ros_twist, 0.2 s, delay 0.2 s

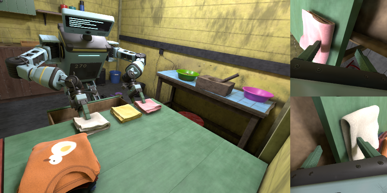R 729 -241 768, 71 1 -71, 71 -2 71, 95. L 727 113 767, 71 -1 -71, -71 0 -71, 95. Base. Camera 1351 -446 1203, -66 63 -41, 65 75 12

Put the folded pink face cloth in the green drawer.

right_twist: {linear: {x: -0.051, y: 0.001, z: -0.002}, angular: {x: 0.00, y: 0.00, z: 0.00}}
right_gripper: {position: 0.095}
left_twist: {linear: {x: -0.046, y: 0.004, z: 0.000}, angular: {x: 0.00, y: 0.00, z: 0.00}}
left_gripper: {position: 0.094}
cmd_vel: {linear: {x: 0.000, y: 0.000}, angular: {z: 0.00}}
